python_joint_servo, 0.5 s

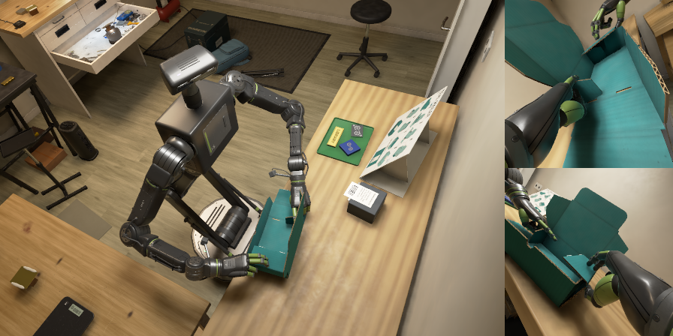R joints -24 45 22 110 107 -40 -60, 421 -342 926, 50 35 -80, 66 44 61, 43, tips 10 37 119, 25 95 124, 3 95 124, -10 41 66, -21 39 59. L joints 46 29 -73 100 43 -31 10, 457 -62 858, 18 -33 -93, -46 80 -37, 0, tips 20 -89 77, 24 -145 95, 6 -40 64, -10 -38 58, -22 -38 54. Torso joints 452. Base. Camera 751 -705 2138, -36 49 -79, 87 47 -11
right.servo_j([-0.410, 0.793, 0.378, 1.917, 1.861, -0.699, -1.046])
right.gripper.move(0.043)
right.move_thumb(0.010, 0.037, 0.119)
right.move_index(0.025, 0.095, 0.124)
right.move_middle(0.003, 0.095, 0.124)
right.move_ring(-0.010, 0.041, 0.066)
right.move_little(-0.021, 0.039, 0.059)
left.servo_j([0.800, 0.498, -1.275, 1.741, 0.759, -0.544, 0.175])
left.gripper.move(0.000)
left.move_thumb(0.020, -0.089, 0.077)
left.move_index(0.024, -0.145, 0.095)
left.move_middle(0.006, -0.040, 0.064)
left.move_ring(-0.010, -0.038, 0.058)
left.move_little(-0.022, -0.038, 0.054)
torso.move(0.452)
base.move(0.000, 0.000, 0.000)

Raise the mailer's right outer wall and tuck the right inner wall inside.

right.servo_j([-0.407, 0.796, 0.377, 1.914, 1.866, -0.706, -1.047])
right.gripper.move(0.042)
right.move_thumb(0.023, 0.038, 0.119)
right.move_middle(0.004, 0.096, 0.125)
right.move_little(-0.022, 0.040, 0.059)
left.servo_j([0.799, 0.500, -1.272, 1.744, 0.759, -0.544, 0.175])
left.move_thumb(0.019, -0.089, 0.077)
left.move_index(0.029, -0.138, 0.102)
